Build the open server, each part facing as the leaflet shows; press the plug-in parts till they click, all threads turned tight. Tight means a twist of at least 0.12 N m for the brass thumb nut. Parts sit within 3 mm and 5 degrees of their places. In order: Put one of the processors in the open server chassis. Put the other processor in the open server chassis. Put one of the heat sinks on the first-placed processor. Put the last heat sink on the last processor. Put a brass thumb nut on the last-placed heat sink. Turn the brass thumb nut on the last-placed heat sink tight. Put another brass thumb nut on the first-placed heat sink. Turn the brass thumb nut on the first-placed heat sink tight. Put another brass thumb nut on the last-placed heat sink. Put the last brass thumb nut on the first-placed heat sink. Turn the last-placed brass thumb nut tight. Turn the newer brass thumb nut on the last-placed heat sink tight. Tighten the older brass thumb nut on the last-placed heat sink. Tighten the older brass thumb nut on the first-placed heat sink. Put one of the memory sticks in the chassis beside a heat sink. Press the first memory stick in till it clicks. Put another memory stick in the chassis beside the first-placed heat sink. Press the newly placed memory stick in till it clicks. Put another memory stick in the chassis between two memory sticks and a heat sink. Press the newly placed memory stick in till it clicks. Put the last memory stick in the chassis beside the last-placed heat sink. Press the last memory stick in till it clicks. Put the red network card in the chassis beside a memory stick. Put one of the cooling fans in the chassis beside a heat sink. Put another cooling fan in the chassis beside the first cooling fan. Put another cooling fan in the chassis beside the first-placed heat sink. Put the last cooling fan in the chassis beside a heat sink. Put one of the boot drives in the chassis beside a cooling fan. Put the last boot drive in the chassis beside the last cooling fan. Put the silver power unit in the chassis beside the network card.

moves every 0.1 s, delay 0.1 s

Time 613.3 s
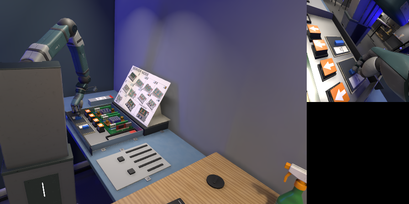C524 R396663546512599496459501409000t509549621i522546623m506544568e389531541

R499521496t505517492i503482490m500500498
R500500501500500500500t505516493i504483491m500500497
R499500500t507515494i505487493m500500497
Rm500500497
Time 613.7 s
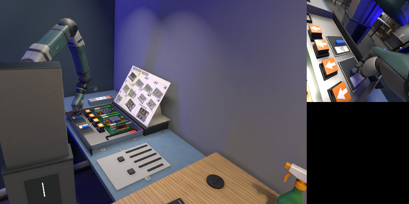C524 R396664547512599497459502409000t508553619i519538619m506545566e389531541

Ri504490495m500500497
Rt508515494
R499498500i503489494m500500498
R499491500t507510497i503493496m500500497
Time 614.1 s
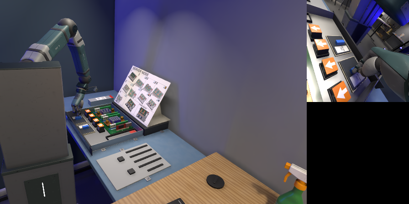C524 R396663547512599496459502409000t508552620i519539621m506546565e389531541

R500485500t506503500i502500499m500500497
R500482500t505495504i500508502m500501497
R500485500t505495503i501508502m500499499
R500491501m500498502
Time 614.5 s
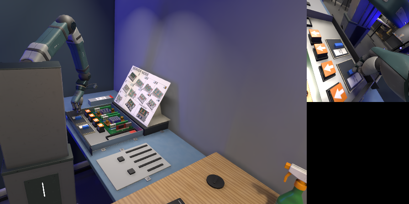C524 R396657547512599497459502409000t509550622i520543621m506547562e388526538

Rt503496502m500497504
R500500500t503496502m500498504
Ri501505503m500499504
Rt503497501
hold
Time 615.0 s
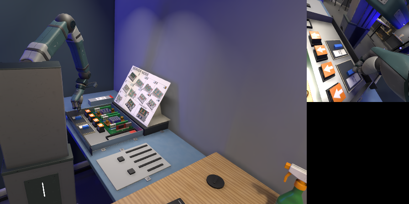C524 R396656547512599496459502409000t509549623i520544622m506544566e388525537

Rt502497501i501504502
hold
Rt501496501
Ri501504501
Rt499498500i502507502
Rt519503499i501522506m500496510
Rt540517489i504546505m498515544
Rt546531474i508572490m497564556
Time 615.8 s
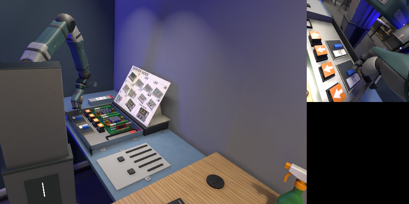C524 R396656547512599496459502409000t518550623i523560627m506541575e388525538

Rt530541462i507571472m498608522
Rt507539461i504546473m500587494
Rt494526474i500520483
Rt494512488i498503497m501507493
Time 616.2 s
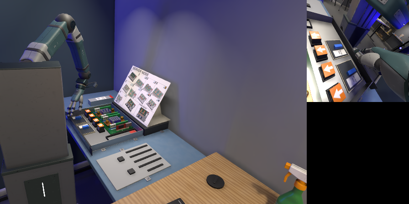C524 R396656547512599496459502409029t559596581i530636606m504644612e388525538

Rt497500502i493487511m500485509
Rt500484510i491455524m499438515
Rt492468513i492430519m501407486
Rt479457505i495432507m502423456
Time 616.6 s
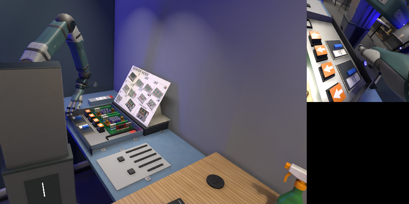C524 R396656547512599496459502409000t552593584i521607624m503602625e388525538

Rt473460495i498461499m504463456
Rt480473494i499485497
Rt488485495i501488497m500498493
Rt494494499i501491498m500500495
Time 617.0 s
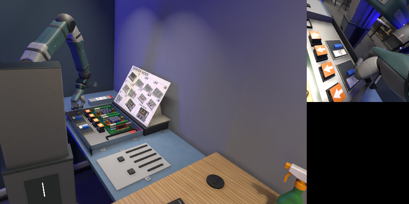C524 R396656547512599496459502409000t524547581i518552626m506543578e388525538

R500501500498500500500t497497499i500496499
R500506501493500502500i499500500
R500510501489500503500
R500512501487500503500
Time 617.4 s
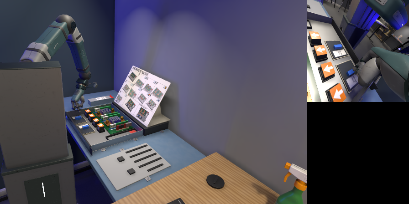C524 R396658547510599490459495409000t521544580i518548625m506544574e389531541

R499509501489500502500
R499505500494500501500
hold
hold
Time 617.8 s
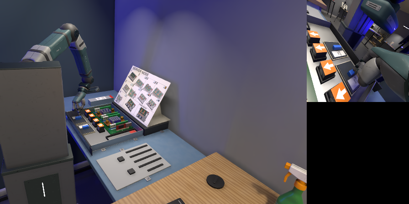C524 R396661547507597477459482410000t521544580i517548625m506544574e390538545

hold
hold
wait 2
R500505501
R500511501
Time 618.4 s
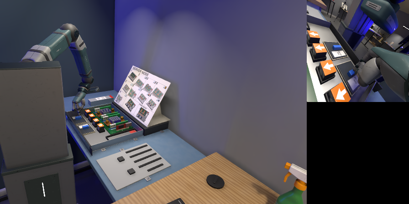C524 R396662547507597478459482410000t521544580i517548625m506544574e390538545

R500513500
R500512499
R500516499
R500521499
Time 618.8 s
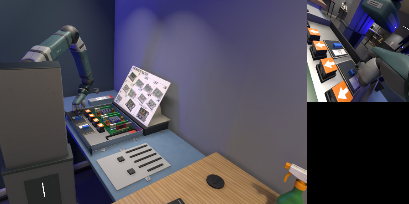C524 R396663546507597477460482410000t521544580i518546624m506544574e390541546

R501522500i499503501
R501501502500500500500
hold
hold
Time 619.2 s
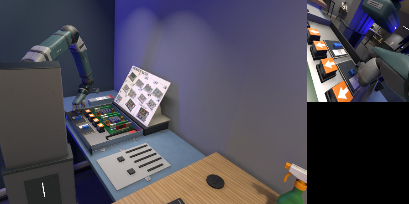C524 R396663547507597477460481410000t521544580i517548624m506544574e390540546

hold
hold
hold
R500500500i500503501
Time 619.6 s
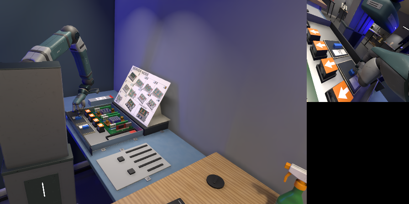C524 R396663547507597477460481410000t521544580i517547624m506544574e390540546

R500499500
R500497500
R500491500
R500485500i499500500
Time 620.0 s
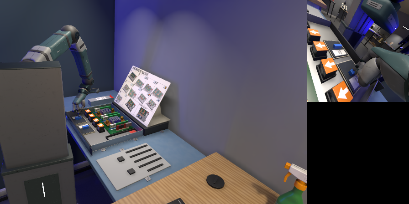C524 R396661547507597477460482410000t521544580i517549625m506544574e390539545

R500483500i500499500
R500485500
R500491500
hold
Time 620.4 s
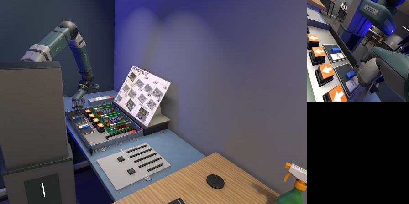C524 R396656547507597477460482410000t521544580i517548624m506544574e390534543

hold
R500500500
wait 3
R500508500
R500515500
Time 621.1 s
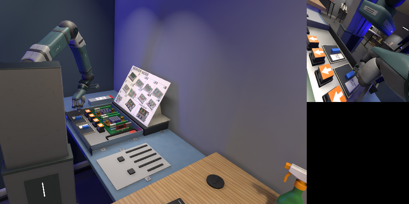C524 R396656547507597477460482410000t521544580i518548624m506544574e390535543

R500518500
R500517500501500500500
R500515500
R500513499
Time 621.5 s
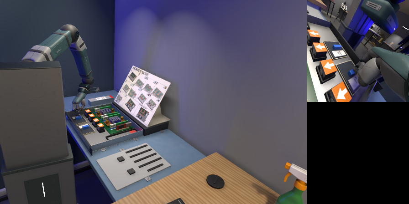C524 R396663547507597477460482410000t521544580i518548624m506544574e390540546

R500516499
R500521499
R501522500i499503501
R501501502500500500500
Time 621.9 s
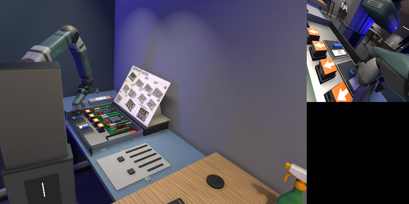C524 R396664546507597477460481410000t521544580i518544623m506544574e390540546

Ri499505502
hold
hold
hold
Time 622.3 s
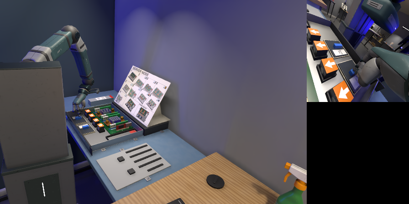C524 R396663546507597477460481410000t521544580i518546624m506544574e390540546

R500501501
R500500500
R500499500i499503501
R500497500
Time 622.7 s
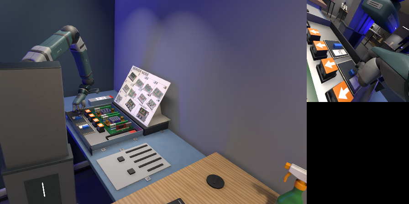C524 R396663546507597477460481410000t521544580i517547624m506544574e390540546

R500490500
R500484500i500499500
R500482500
R500485500
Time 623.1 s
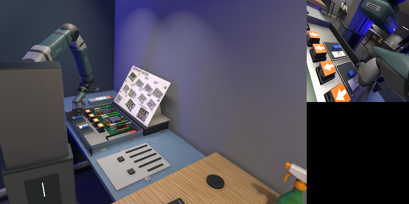C524 R396659546507597477460482410000t521544580i517549625m506544574e390535543

R500492500
hold
hold
hold
hold
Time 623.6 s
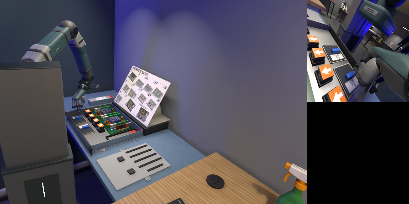C524 R396656547507597477460481410000t521544580i517548625m506544574e390534543

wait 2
Ri500501500
Rt500500511i499512503
Rt498490531i498529504
Rt496464542i498547501
Rt495448530i499543496
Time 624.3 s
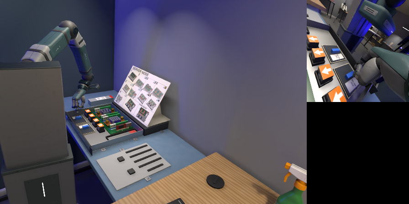C524 R396656547507597477460481410012t519533612i515577629m506544574e390534543

hold
Ri501512497
Rt499491498
hold
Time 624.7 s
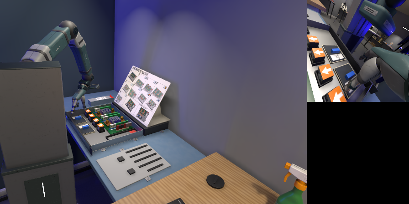C524 R396656547507597477460481410069t515491624i516606624m506544574e390534543

Rt500497499
B494500500
B480500500
B464500500
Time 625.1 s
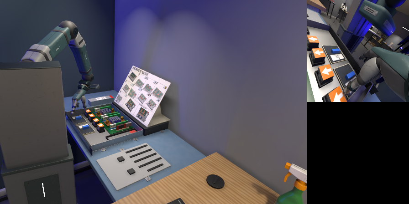C524 R397656544507597476460481410071t515488623i516606624m506544574e391534540

B452500500
B445500500
B444500500
B448500500
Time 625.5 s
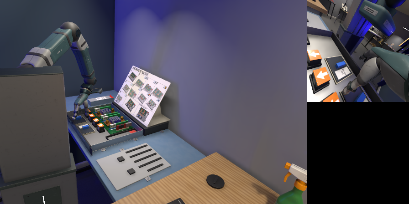C524 R408656524507597477460481410071t515488623i516606624m506544574e401534520

B456500500
B469500500
B485500500
B498500493
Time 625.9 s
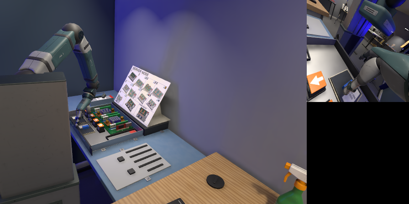C524 R414656511507597477460482410071t515488623i516606624m506544574e408534507

B503500479
B504500461
B504500446
R502500499 B504500437
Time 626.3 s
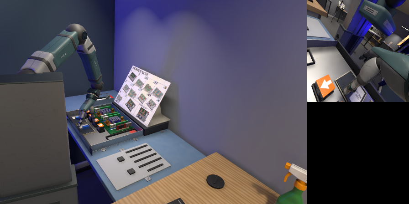C524 R425656510504597476449482416072t515488623i516606624m506544574e416534507

R501500500 B504500434
B505500437
B504500447
B503500461
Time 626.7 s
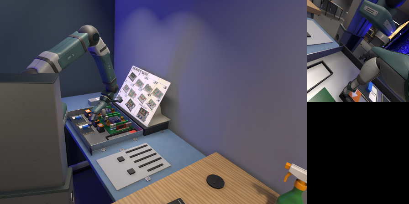C524 R438656505500597476436481426072t515488623i516606624m506544574e430534503

R499500500 B501500479
hold
hold
R499500501
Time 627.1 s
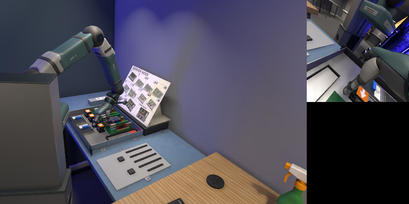C524 R441656504499597476433481428072t515488623i516606624m506544574e433534502

hold
R500500500
hold
hold
hold
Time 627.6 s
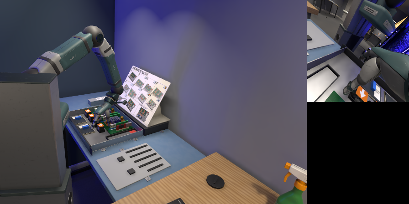C524 R440656504499597476433481428072t515488623i516606624m506544574e433534502

R498487504501500498500t500516501i499489501
R496475511502500494500
R491479526506502486500t500513500i500486500
R486491540510504480500t500503501i500494501
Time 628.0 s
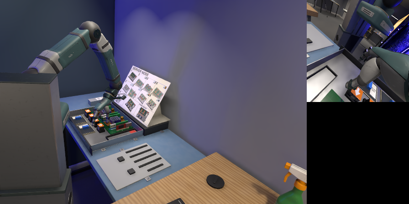C524 R439649510509597480431492428050t515504624i515593625m506544574e427527501

R484498548514506478500t501513500i501484500m500500498
R484500550516509479500t500502500i500497500m500499500
R486501549518512481500m500500501
R487501550519514484500
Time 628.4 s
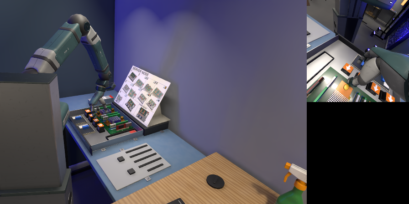C524 R433648532539592497426529440041t515508625i515585625m506543574e415522503

R487501550520515486500
R487501549521516489500
R487501549522517491500
R488501549522518494500
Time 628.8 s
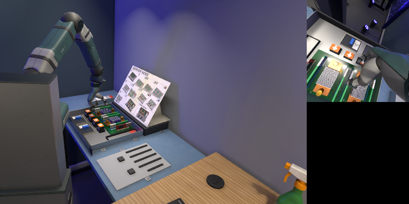C524 R428648556557581512422558475044t515507625i515587625m506544575e407522505

R488501549522519496500
R487501549523519498500
R487501548523519500500
R487500547522519503500
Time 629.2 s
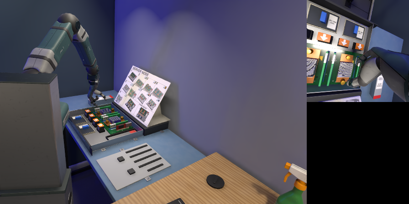C524 R424648575563575519423562512044t515507625i515587625m506544575e404524507

R487500547522518505500
R487501547523517506500
R487501547523517508500
R487501546522517510500
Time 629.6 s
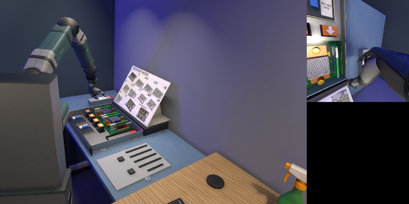C524 R419648595563573526427546550044t515507625i515587625m506544575e401530512

R488501545522516511500
R488502544522514512500
R489510542521513513500
R490520537518511512500
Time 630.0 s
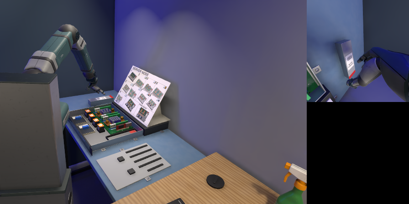C524 R415650615557574535436514575044t515507625i515587625m506544575e400540517

R494529524512506508500
R497531511507503504500
R499521502
hold
